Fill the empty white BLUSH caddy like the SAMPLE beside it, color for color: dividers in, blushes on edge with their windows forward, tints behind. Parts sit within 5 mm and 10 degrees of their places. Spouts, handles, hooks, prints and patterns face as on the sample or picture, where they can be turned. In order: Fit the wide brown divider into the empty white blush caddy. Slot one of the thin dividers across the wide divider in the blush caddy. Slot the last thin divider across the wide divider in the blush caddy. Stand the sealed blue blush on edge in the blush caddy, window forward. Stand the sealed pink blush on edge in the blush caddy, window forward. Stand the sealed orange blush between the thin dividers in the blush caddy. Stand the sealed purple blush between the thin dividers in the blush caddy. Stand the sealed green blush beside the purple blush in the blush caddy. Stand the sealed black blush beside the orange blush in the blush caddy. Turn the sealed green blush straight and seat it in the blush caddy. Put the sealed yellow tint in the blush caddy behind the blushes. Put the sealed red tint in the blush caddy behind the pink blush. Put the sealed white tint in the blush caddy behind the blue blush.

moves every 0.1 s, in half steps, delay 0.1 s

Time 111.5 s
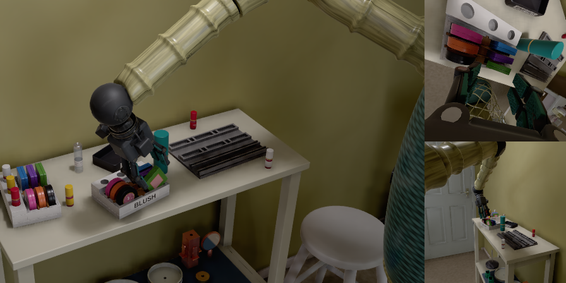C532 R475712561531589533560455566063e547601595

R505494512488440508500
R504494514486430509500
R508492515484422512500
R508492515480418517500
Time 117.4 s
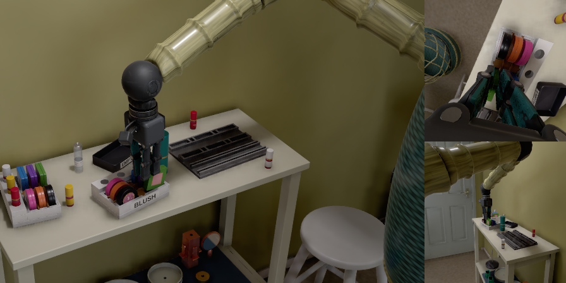C532 R474714565504600504431500573015e561609626

R495514496504500495500
R497514495504500495500
R498512496503500497500
R498508499
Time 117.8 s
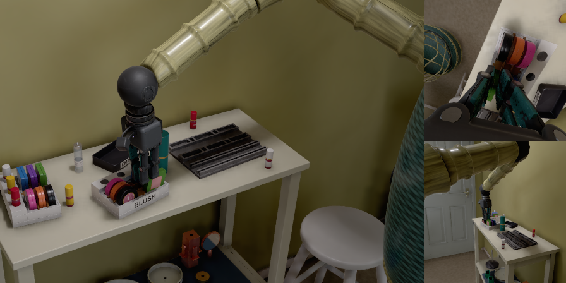C532 R473717565507600506431500573015e559610623

hold
R500502500
hold
hold
hold
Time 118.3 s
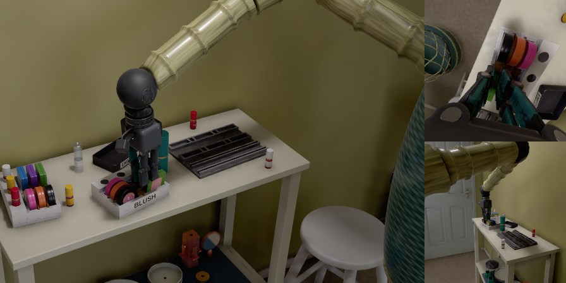C532 R473718565507600506431500573015e559611623

R498500499500500500510
R498500499500500500508
hold
hold
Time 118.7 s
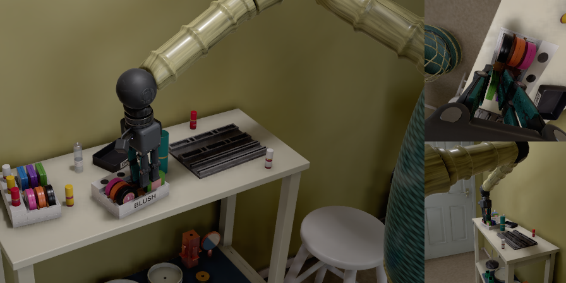C532 R473718565507600506431500573023e558611623

hold
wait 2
R500488500
R497474500501502498500
R479466497501514498500
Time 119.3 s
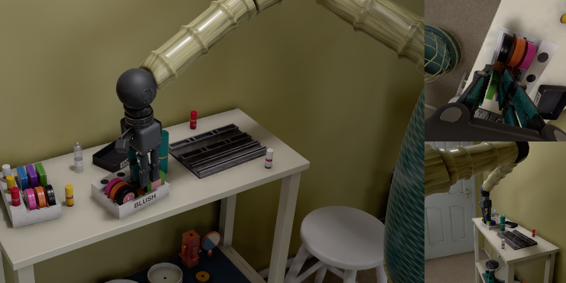C532 R473717565507600506431500573023e559610623

R458470493503530497500
R446480492504548495500
R438488492505564494505
R438492492504570493500
